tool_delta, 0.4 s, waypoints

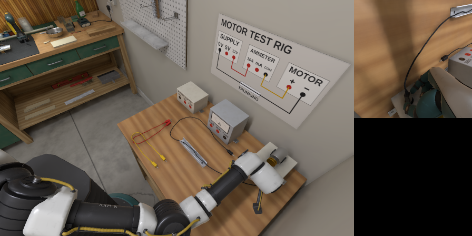R 348 717 274, 78 61 11, -54 58 61, 11, tips 17 29 124, 15 66 125, 7 44 68, -10 43 60, -22 40 54. Base. Camera 767, -2 76 65, 100 3 0

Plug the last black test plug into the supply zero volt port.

R494500483500500500503t498497500i499502500m500498504r500498506l501499505 B500500500
